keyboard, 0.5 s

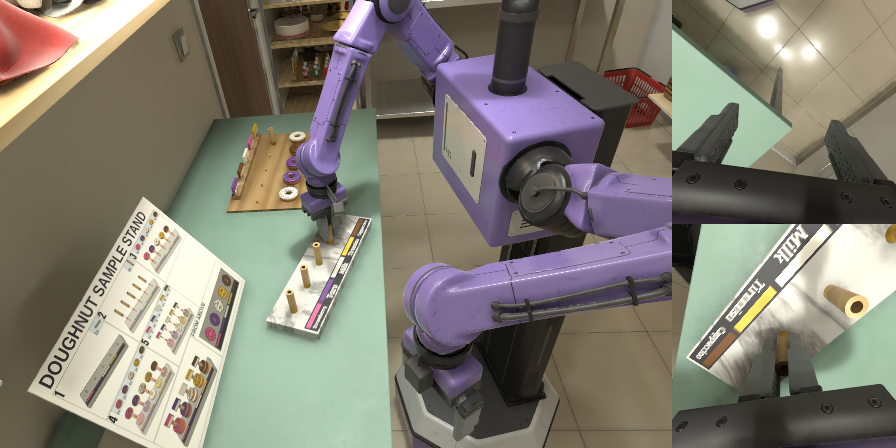R -88 719 811, 0 100 0, -83 0 -56, 15. L 82 609 321, 0 100 0, 51 0 -86, 94. Base. Camera 780, -6 65 76, 100 10 0

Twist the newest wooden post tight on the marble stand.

R> r1 q1 z15
